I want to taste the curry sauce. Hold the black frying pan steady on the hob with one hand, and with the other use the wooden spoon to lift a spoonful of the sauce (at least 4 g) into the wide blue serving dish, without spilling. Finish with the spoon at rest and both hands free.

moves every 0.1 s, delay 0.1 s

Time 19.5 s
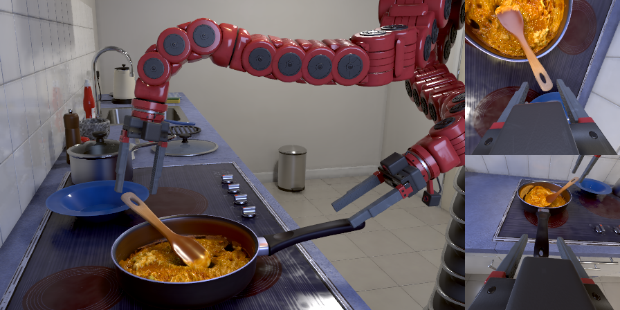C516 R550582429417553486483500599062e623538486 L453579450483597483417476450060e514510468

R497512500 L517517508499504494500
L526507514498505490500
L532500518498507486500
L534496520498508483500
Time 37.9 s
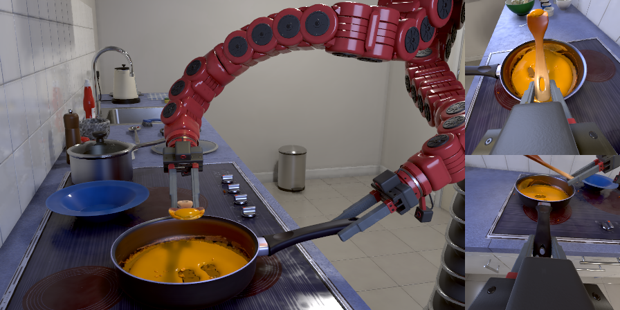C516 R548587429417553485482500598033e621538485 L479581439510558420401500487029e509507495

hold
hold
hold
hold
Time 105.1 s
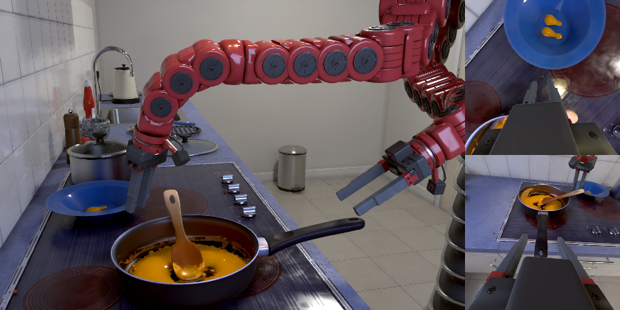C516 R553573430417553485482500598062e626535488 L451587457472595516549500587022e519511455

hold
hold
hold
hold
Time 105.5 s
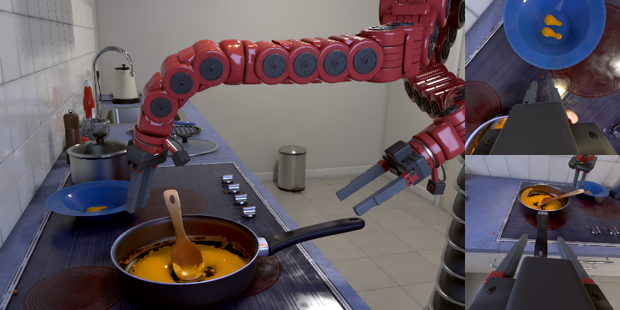C516 R553573430417553485483500598062e626535488 L451587458472595516549500587022e519511455

hold
L500505502
L497513503
L494523506
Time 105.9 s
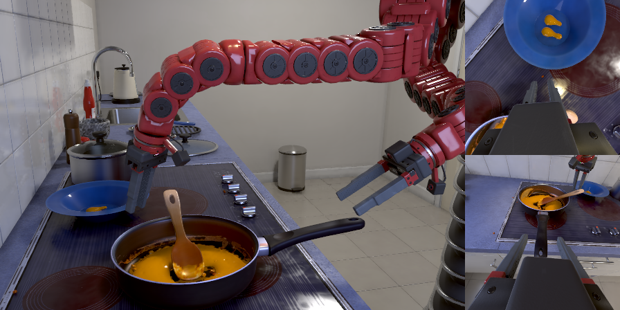C516 R553573430417553485483500598062e626535488 L451587457472595516549500587022e519512455

L492528506
L493527507
L495522505
L497514503
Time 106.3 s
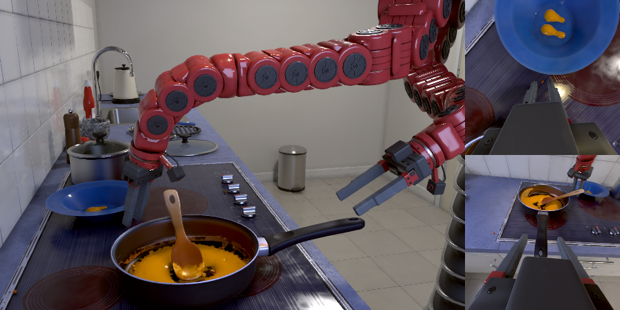C516 R553573430417554485482500598062e626535488 L448597460472595517549499587022e514519458

L498508502
hold
L500500501
L500500501500500501485
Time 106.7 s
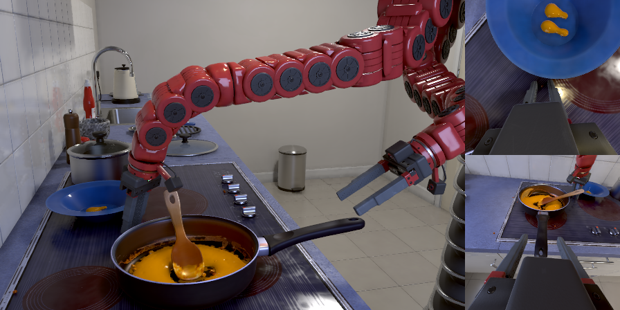C516 R553573430417553485482500598062e626535488 L447600460472595516549500587022e513520460

hold
hold
hold
hold
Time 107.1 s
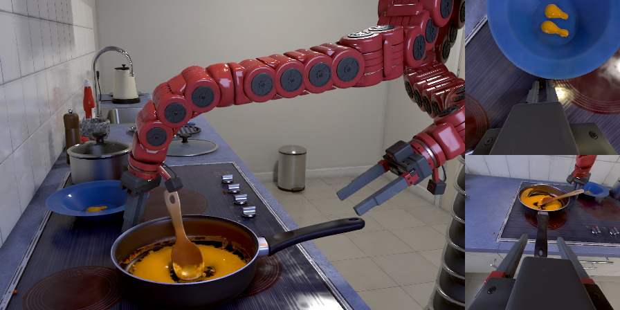C516 R553573430417553485483500598062e626535488 L447600460471594516549500587004e513520460

hold
L503496500
L505490498
L508478494
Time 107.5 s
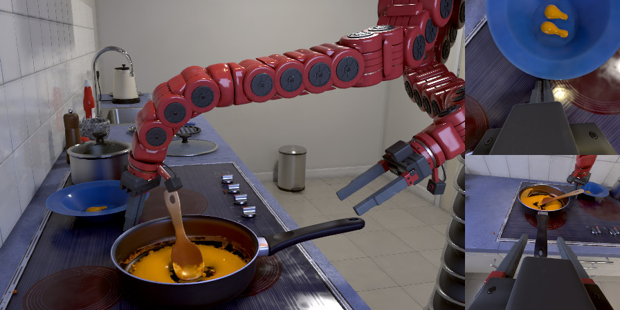C516 R553573430417553485482500598062e626535488 L447600460472595516549500587004e513520459

L513464490500498500500e514478485
L517456481500495499500
L521454470500491498500
L523461459500487498500
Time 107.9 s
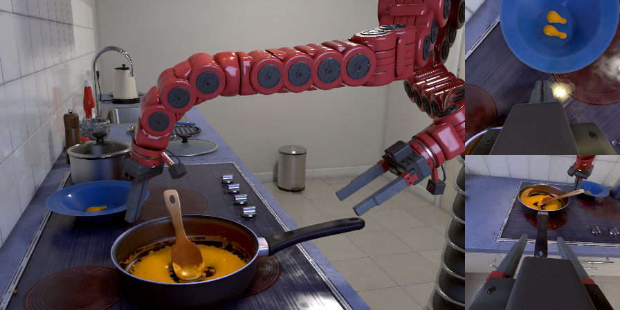C516 R553573430417553485483500598062e626535488 L450589456471595514546501589004e519512454

L524471450501484499500
L526484444501481500500
L527494441501480501500
L527505444501480502500
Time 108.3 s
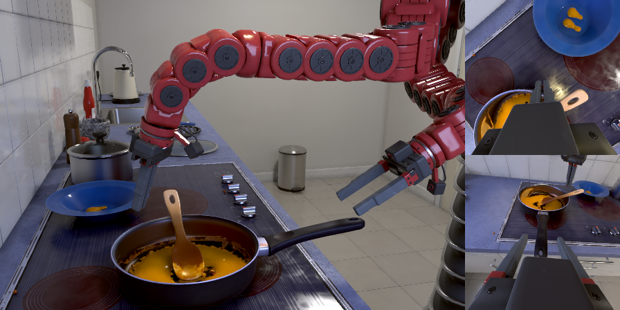C516 R553573430417553485482500598062e626535488 L458580439469595509528500596004e528509445

L526515450501480502500
L523525460500481501500
L516532474500482501500
L509531485499484501500e504511496
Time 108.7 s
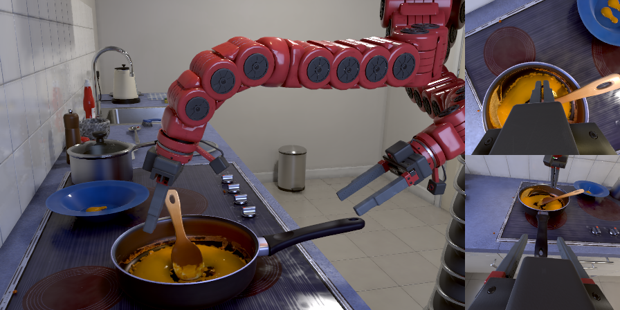C516 R553573430417553485482500598062e626536488 L466586422467594502506500600004e535514439

L505527495500487501500
L503517498499492501500
hold
L502502501499499500500
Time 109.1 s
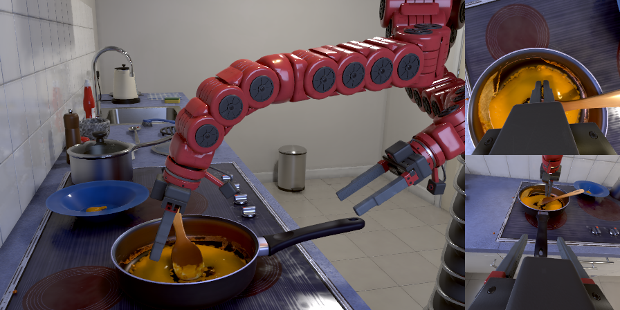C516 R553573430417553485482500598062e626536488 L467595420466594497492500600004e536516439

hold
L501499501
hold
hold
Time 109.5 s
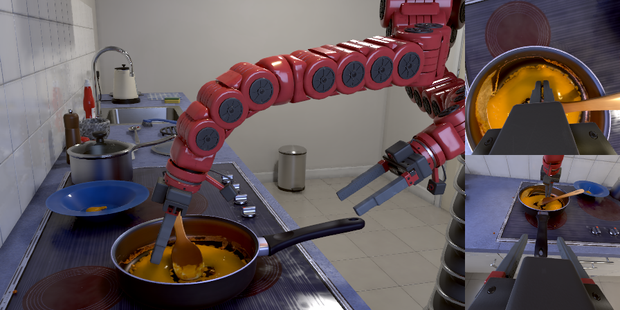C516 R553573430417553485482500598062e626536488 L467596420466594497491500600004e536516439

hold
hold
hold
hold
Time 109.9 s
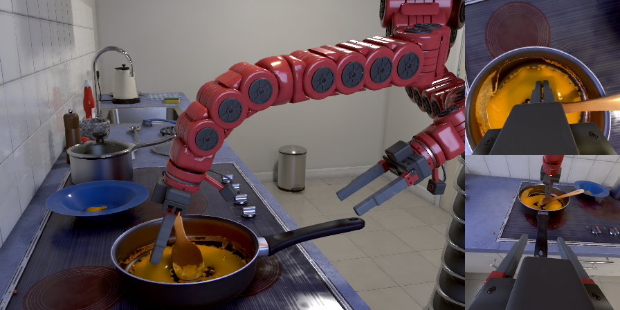C516 R553573430417553485482500598062e626536488 L467596420466594497491500600004e535516439

hold
hold
L501498501500500500518
hold
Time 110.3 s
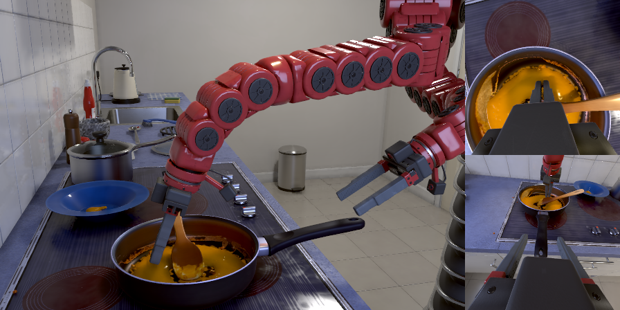C516 R553573430417553485482500598062e626536488 L467596420466594497491500600004e535516439

hold
hold
L502498500
L503494499500498500500
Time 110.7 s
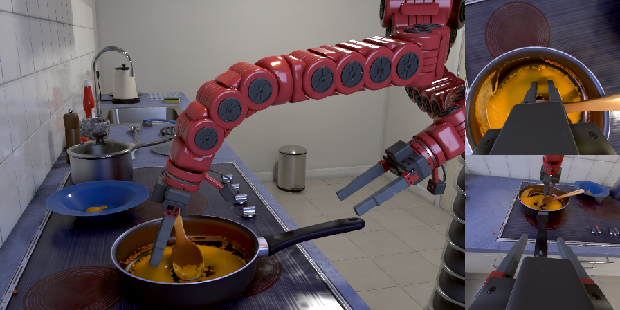C516 R553573430417553485482500598062e626536488 L467596420466594497491500600022e535516439

L504487497500496499500
L508475493501491498500
L513465488501487497500
L524464481501484496500
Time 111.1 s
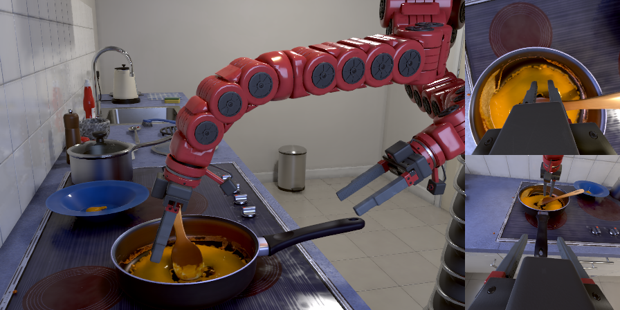C516 R553573430417553485482500598062e626536488 L468591418468595495485500599022e537511438

L535470475502483494500
L547479469503483493500
L552485467504482493500
L556489465504482492500
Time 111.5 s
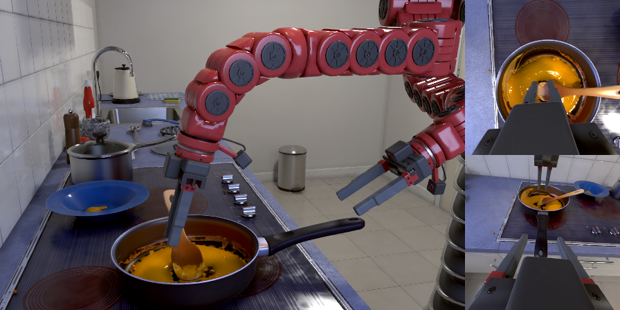C516 R553573430417553485482500598062e626536488 L480582410475596491466500594022e544505434

L557489465504482492500
L558493467504483492500
L559497469504484493500
L560504473504485494500
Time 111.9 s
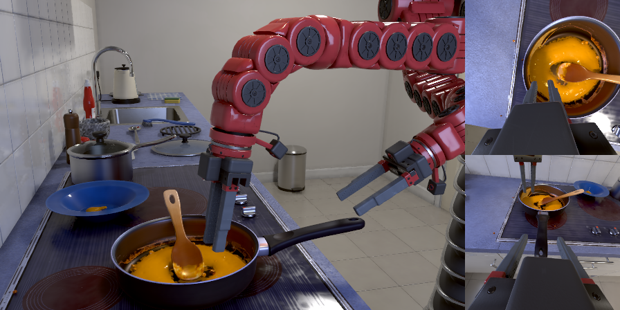C516 R553573430417553485482500598062e626536488 L499579399485598491448499585022e553503428

L562509475504485494500
Re498499499 L558511479504486495500e528495482
L553511481504488495500e521483482
L550509482504488496500e515477481
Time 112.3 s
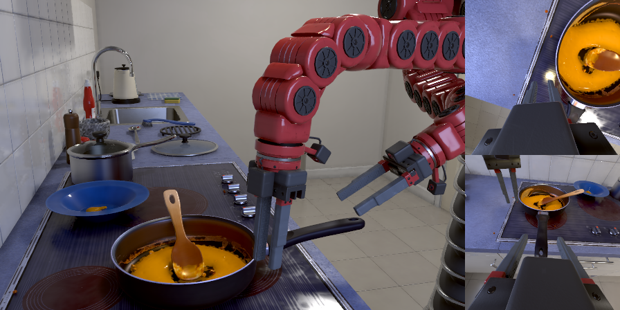C516 R553573430417553485482500598062e626536488 L518582390492600494434499575022e564501422

L552510482504488495500e513478483
L552509483504488495500e513487483
L544507485503490496500e513493486
L531505490502493497500
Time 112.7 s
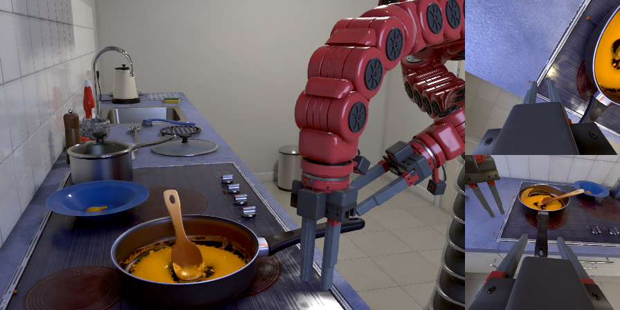C516 R553573430417553485482500598062e626536488 L534586385497600498425499566022e568496418

L518502495501496498500
L508501499
hold
hold
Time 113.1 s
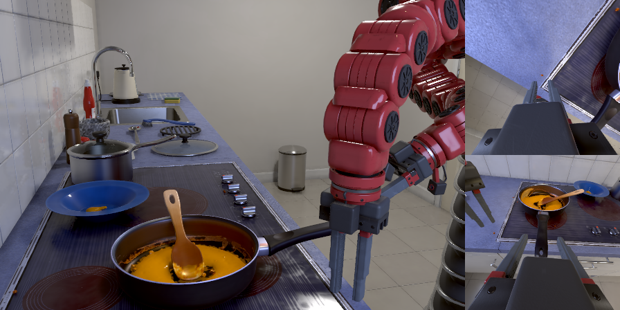C516 R553573430417553485482500598062e626536488 L542588382500600500421500561022e571495415

hold
hold
hold
hold
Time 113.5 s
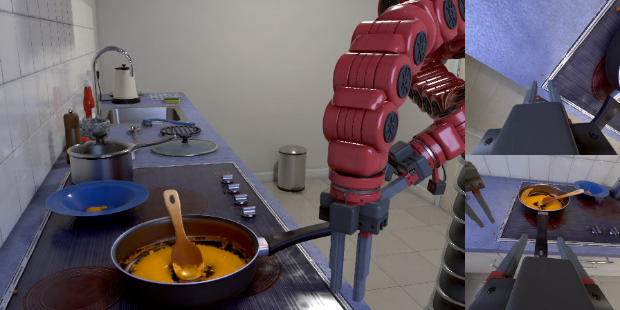C516 R553573430417553485483500598062e626536488 L542588382500600500421500561022e571495415

hold
hold
hold
hold
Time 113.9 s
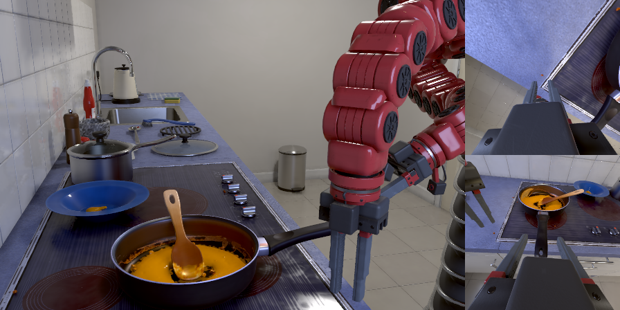C516 R553573430417553485482500598062e626536488 L542588382500600500421500561022e571495415

hold
L501505501
L501513501
L501524501
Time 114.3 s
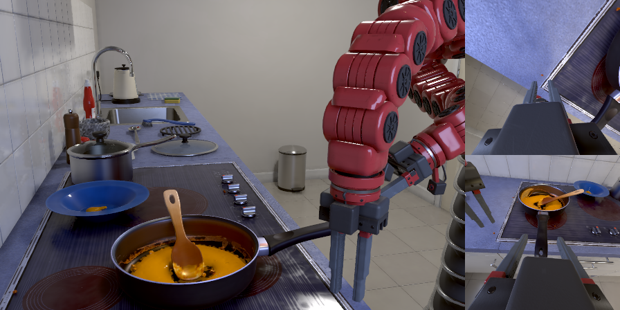C516 R553573430417553485482500598062e626536488 L542589382500600500421500561022e570496415

L500529500
L500528499
L500523501
L501516501
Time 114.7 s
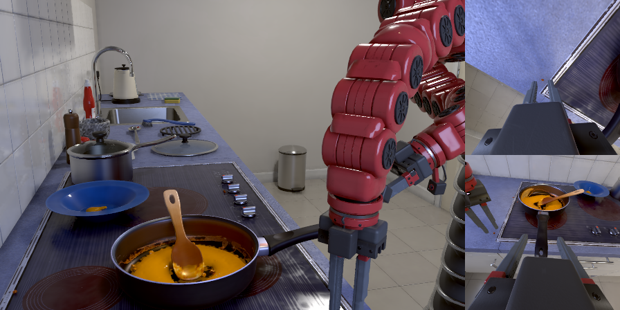C516 R553573430417553485482500598062e626536488 L542599381500600501421500561022e568502413

L502510501
hold
L502505501499500500485
hold
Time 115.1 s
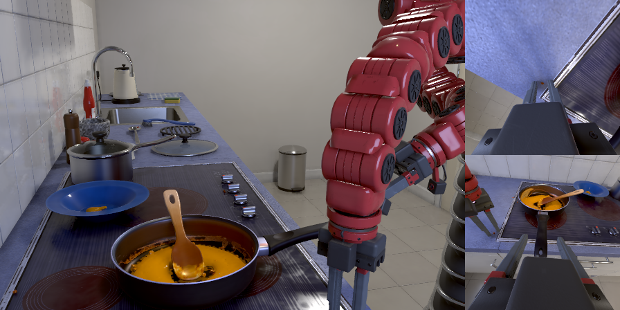C516 R553573430417553485482500598062e626535488 L542601381499600500421499561022e568504413

hold
hold
L507505496
R502499498
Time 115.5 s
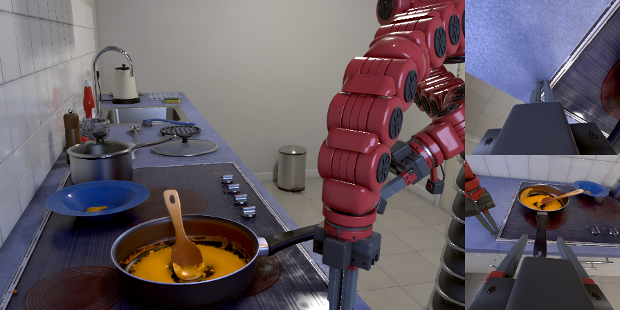C516 R553573431417553485483500598062e626535488 L540601383499600500421499561006e568504413

L507501497
L507494497
L503481499
L496464505500499499500e501479507
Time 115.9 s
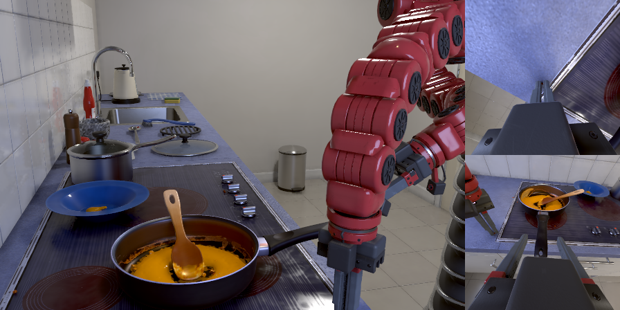C516 R553574429417553485482500598062e626535487 L542601381499600500421499561004e569502413

R501498503 L487456513501498499500e495475509
L476457524502496498500e487479513
L465462533503495498500
L457468538504494498500e476494515
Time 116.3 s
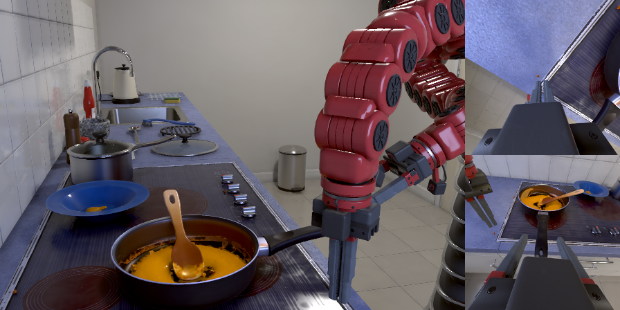C516 R553573430417553485483500598062e626536488 L537587386501600500419500559004e566494418

L454475543504493498500e477507516
R501499501 L453483547504493498500e474514517
L454489549503493499500
L454494551503494499500
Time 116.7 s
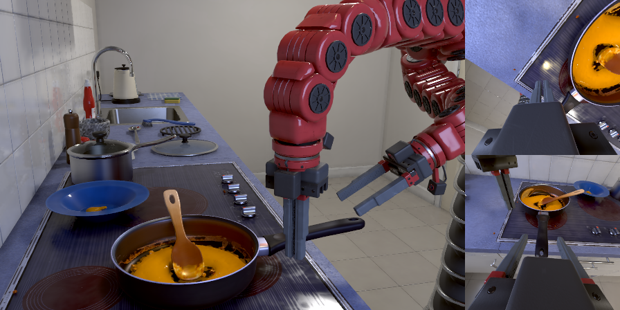C516 R553573430417553485482500598062e626536488 L521580400503600504415501552004e557496425

L454498551502494499500
L454502549501494500500
L457509544500494501500
L461518539499495502500
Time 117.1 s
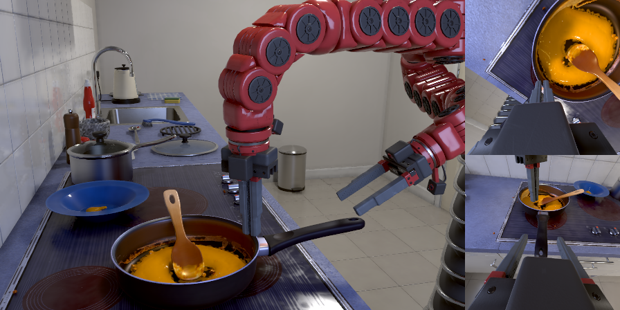C516 R553573430417553485482500598062e626536488 L505580416504600506411501546004e545497433

L469527530498495502500
L479534521497496501500
L489535512497496501500
L496529505498497501500e488510506
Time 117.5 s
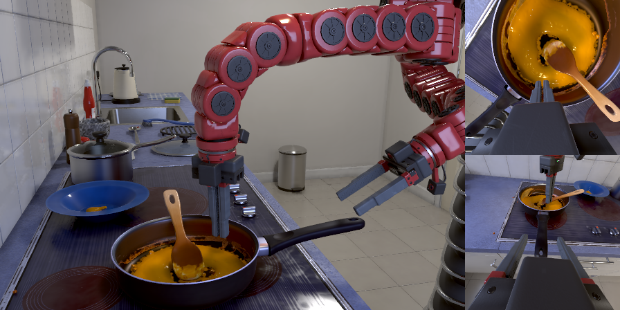C516 R553573430417553485482500598062e626536488 L495589426503600504409501541004e536501439

L500519502
L502509500499499501500
L501501500
hold
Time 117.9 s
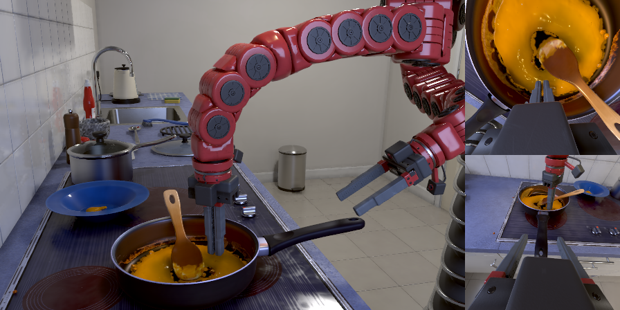C516 R553573430417553485482500598062e626536488 L494596427502600503408500539004e534503440

hold
hold
hold
hold
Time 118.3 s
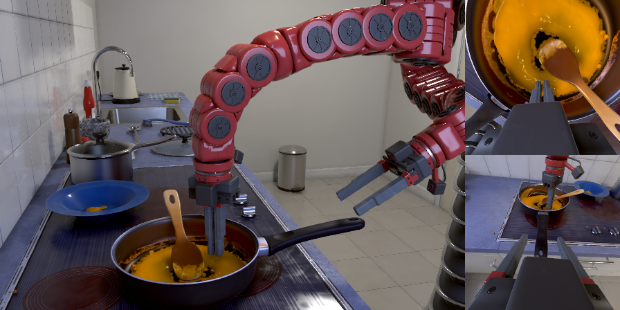C516 R553573430417553485482500598062e626536488 L494596427501600503408500538004e534503440

hold
L502499500
hold
hold
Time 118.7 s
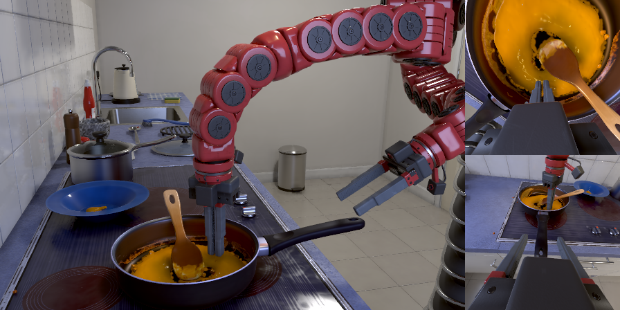C516 R553573430417553485482500598062e626536488 L494596427501600503408500539004e534503440

hold
hold
hold
hold
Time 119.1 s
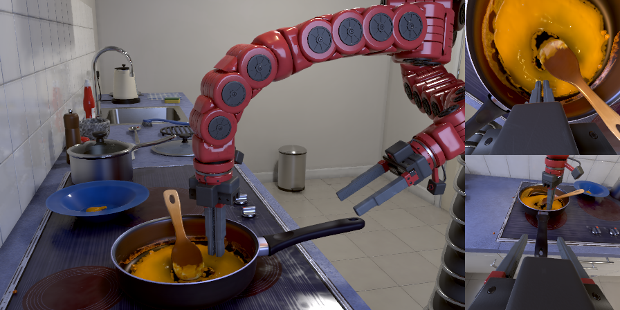C516 R553573430417553485482500598062e626536488 L494596427501600503408500539004e534503440

hold
hold
hold
hold
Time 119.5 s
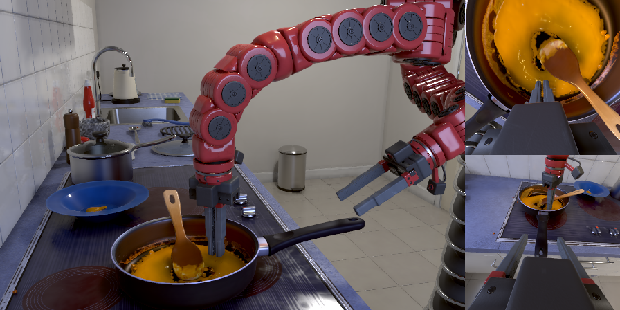C516 R553573430417553485482500598062e626536488 L494596427501600503408500539004e534503440

hold
hold
hold
hold
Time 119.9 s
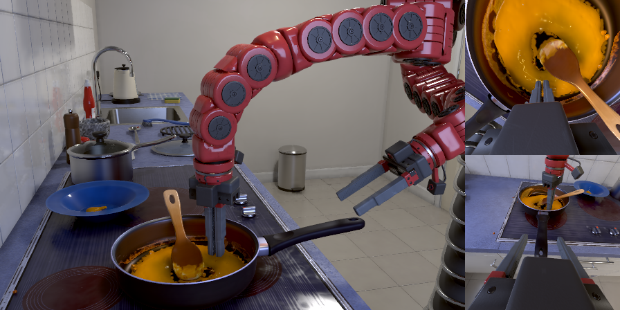C516 R553573430417553485482500598062e626536488 L494596427501600503408500539004e534503440

hold
hold
hold
hold
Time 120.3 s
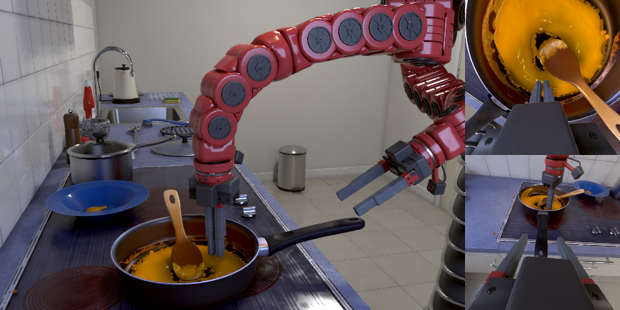C516 R553573430417553485482500598062e626536488 L494596427501600503408500539004e534503440

hold
hold
hold
hold
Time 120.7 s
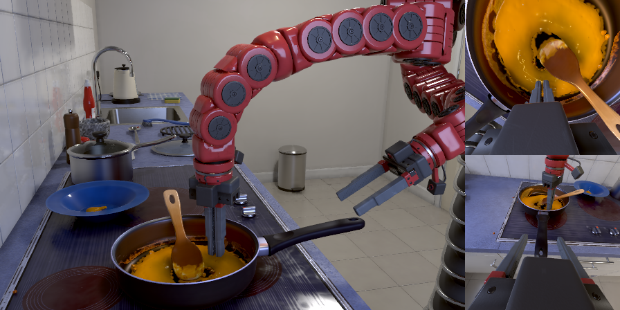C516 R553573430417553485482500598062e626536488 L494596427501600503408500539004e534503440

hold
hold
hold
hold
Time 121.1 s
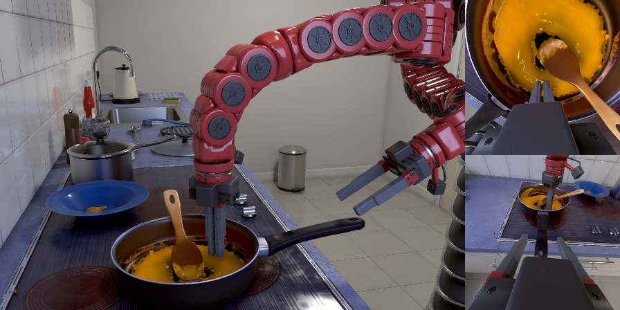C516 R553573430417553485482500598062e626536488 L494596427501600503408500539004e534503440

hold
hold
hold
hold
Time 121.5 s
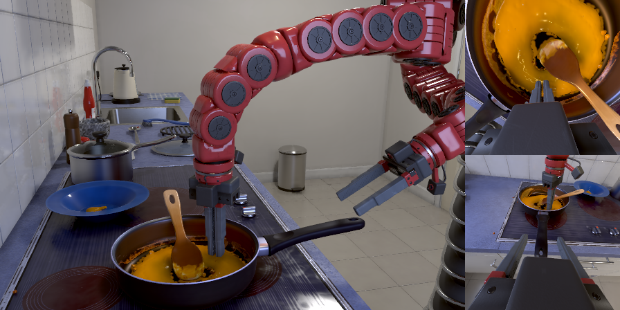C516 R553573430417553485482500598062e626536488 L494596427501600503408500539004e534503440

hold
hold
hold
hold
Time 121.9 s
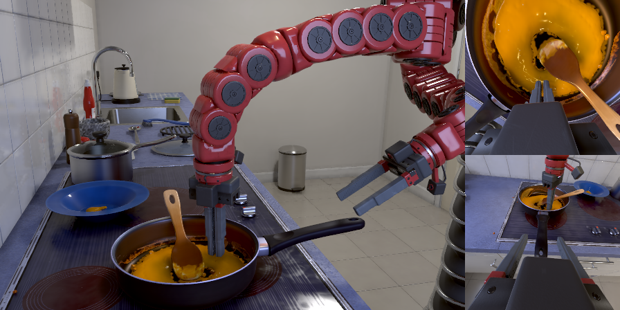C516 R553573430417553485482500598062e626536488 L494596427501600503408500539004e534503440

hold
hold
hold
hold
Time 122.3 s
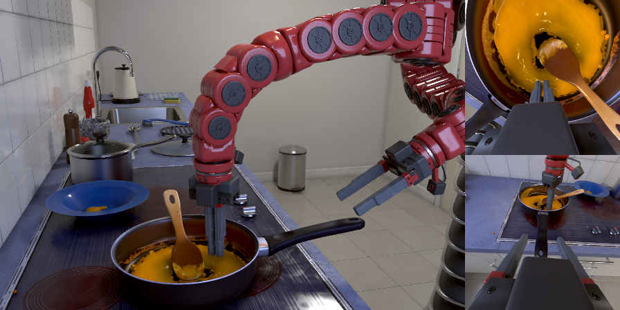C516 R553573430417553485482500598062e626536488 L494596427501600503408500539004e534503440

hold
hold
hold
hold
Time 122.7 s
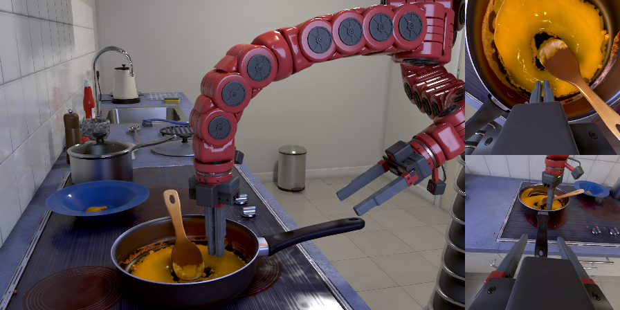C516 R553573430417553485482500598062e626536488 L494596427501600503408500539004e534503440

hold
hold
hold
hold
